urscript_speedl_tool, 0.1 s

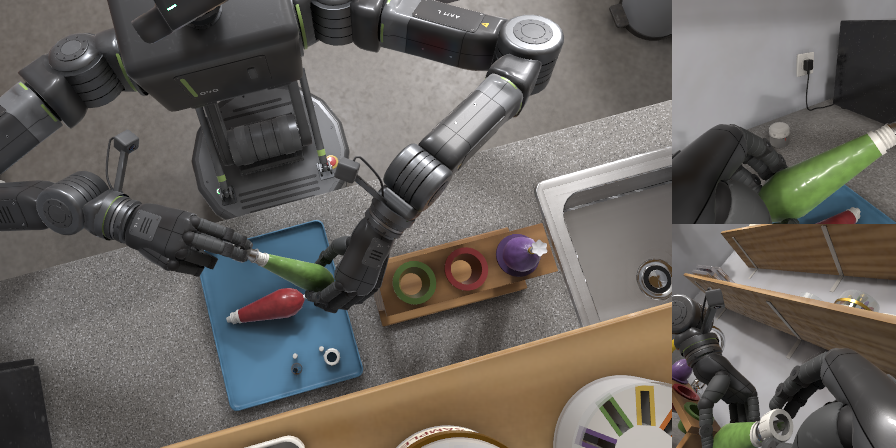R -145 718 91, 77 59 -26, 55 -81 -21, 22, tips 15 27 124, 24 63 125, 7 65 125, -10 43 56, -22 42 51. L -38 802 56, -63 76 -14, 7 24 97, 30, tips 9 -26 123, 20 -72 125, 4 -71 126, -12 -65 121, -28 -69 109. Base. Camera 1913, -1 99 17, 100 1 0

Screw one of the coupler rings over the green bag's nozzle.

speedl(in_tool([-0.003, 0.001, 0.055, 0.00, 0.00, 0.00]), a=5) # right
rq_move(235) # right
set_thumb([0.000, 0.000, 0.000]) # right
set_index([0.001, -0.010, -0.002]) # right
set_middle([0.000, 0.000, 0.000]) # right
set_ring([0.000, 0.000, 0.000]) # right
set_little([0.000, 0.000, 0.000]) # right
speedl(in_tool([0.000, 0.000, 0.000, 0.00, 0.00, 0.00]), a=5) # left
rq_move(215) # left
set_thumb([0.000, 0.000, 0.000]) # left
set_index([0.000, 0.000, 0.000]) # left
set_middle([0.000, 0.000, 0.000]) # left
set_ring([0.000, 0.000, 0.000]) # left
set_little([0.000, 0.000, 0.000]) # left
set_base([0.000, 0.000, 0.00])
